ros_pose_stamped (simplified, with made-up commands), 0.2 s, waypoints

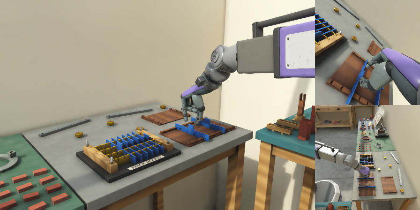R 729 -74 53, 0 0 -100, 99 15 0, 14, tips 15 25 122, 16 72 123, 6 36 87, -8 31 79, -18 32 70. Base. Camera 70 438 337, 83 -49 -27, -51 -86 -1
pose: {position: {x: 0.7291, y: -0.0743, z: 0.0527}, orientation: {x: 0.650, y: 0.760, z: -0.001, w: 0.000}}
gripper: {position: 0.0142}
thumb: {thumb_x: 0.0153, thumb_y: 0.0248, thumb_z: 0.1221}
index: {index_x: 0.0156, index_y: 0.0720, index_z: 0.1228}
middle: {middle_x: 0.0063, middle_y: 0.0360, middle_z: 0.0868}
ring: {ring_x: -0.0085, ring_y: 0.0314, ring_z: 0.0785}
little: {little_x: -0.0179, little_y: 0.0322, little_z: 0.0704}
base: {forward: 0.0000, left: 0.0000, turn_left: 0.000}

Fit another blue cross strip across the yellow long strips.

pose: {position: {x: 0.7290, y: -0.0750, z: 0.0368}, orientation: {x: 0.654, y: 0.757, z: -0.001, w: 0.001}}
gripper: {position: 0.0060}
thumb: {thumb_x: 0.0153, thumb_y: 0.0298, thumb_z: 0.1221}
index: {index_x: 0.0156, index_y: 0.0630, index_z: 0.1228}
middle: {middle_x: 0.0061, middle_y: 0.0362, middle_z: 0.0872}
ring: {ring_x: -0.0084, ring_y: 0.0313, ring_z: 0.0770}
little: {little_x: -0.0177, little_y: 0.0324, little_z: 0.0711}
base: {forward: 0.0001, left: 0.0001, turn_left: 0.000}
